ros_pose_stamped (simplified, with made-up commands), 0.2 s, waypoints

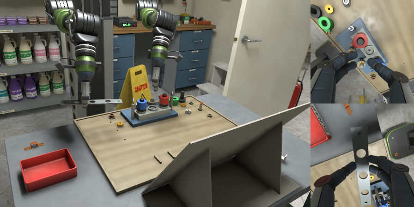R 613 -265 139, -7 -6 -100, -96 27 6, 22, tips 0 -20 144, 12 20 146, -12 19 147. L 596 19 140, 0 -1 -100, 75 -66 0, 20, tips 0 19 145, 12 -18 147, -12 -18 147. Base. Camera 1354 -480 523, -74 49 -45, 52 85 7
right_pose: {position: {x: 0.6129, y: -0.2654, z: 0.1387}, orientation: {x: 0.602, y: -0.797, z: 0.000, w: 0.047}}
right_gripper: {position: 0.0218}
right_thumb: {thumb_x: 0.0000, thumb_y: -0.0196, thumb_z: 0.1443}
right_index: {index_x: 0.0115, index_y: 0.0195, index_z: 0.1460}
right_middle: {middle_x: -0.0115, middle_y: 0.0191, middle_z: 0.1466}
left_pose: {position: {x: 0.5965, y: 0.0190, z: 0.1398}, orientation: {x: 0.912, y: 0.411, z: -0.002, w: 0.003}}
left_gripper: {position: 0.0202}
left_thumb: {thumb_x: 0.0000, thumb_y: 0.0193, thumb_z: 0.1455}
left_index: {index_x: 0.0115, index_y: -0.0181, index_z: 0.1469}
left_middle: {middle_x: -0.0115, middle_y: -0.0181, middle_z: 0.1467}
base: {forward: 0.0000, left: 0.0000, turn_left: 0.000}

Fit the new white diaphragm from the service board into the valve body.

right_pose: {position: {x: 0.6125, y: -0.2653, z: 0.1392}, orientation: {x: 0.603, y: -0.796, z: 0.000, w: 0.046}}
right_gripper: {position: 0.0079}
right_thumb: {thumb_x: 0.0000, thumb_y: 0.0024, thumb_z: 0.1344}
right_index: {index_x: 0.0115, index_y: 0.0025, index_z: 0.1400}
right_middle: {middle_x: -0.0115, middle_y: -0.0004, middle_z: 0.1386}
left_pose: {position: {x: 0.6283, y: 0.1186, z: 0.1402}, orientation: {x: 0.896, y: 0.445, z: -0.002, w: 0.001}}
left_gripper: {position: 0.0206}
left_thumb: {thumb_x: 0.0000, thumb_y: 0.0193, thumb_z: 0.1461}
left_index: {index_x: 0.0115, index_y: -0.0183, index_z: 0.1469}
left_middle: {middle_x: -0.0115, middle_y: -0.0180, middle_z: 0.1467}
base: {forward: 0.0004, left: 0.0004, turn_left: 0.000}
